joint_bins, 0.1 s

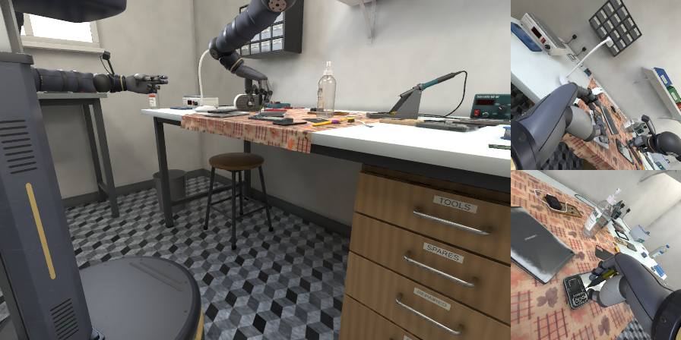R joints 68 27 -99 93 34 -104 132, 549 -188 819, 10 -12 -99, 50 -85 15, 15, tips 15 31 124, 24 61 125, 6 61 125, -10 40 66, -21 39 60. L joints -17 27 7 103 120 -36 -3, 471 230 904, 29 -96 0, -96 -29 0, 35, tips 15 -22 124, 24 -72 125, 6 -72 125, -10 -40 66, -22 -39 59. Torso joints 704. Base. Camera -283 -670 856, 82 49 -29, 52 -86 0

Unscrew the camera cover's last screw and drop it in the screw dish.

128 128 128 128 128 128 128 21 128 129 128 128 127 128 128 128 128 128 128 128 128 128 128 128 128 128 128 128 128 128 92 128 128 128 128 128 128 128 128 128 128 128 128 128 128 128 128 128 128 128
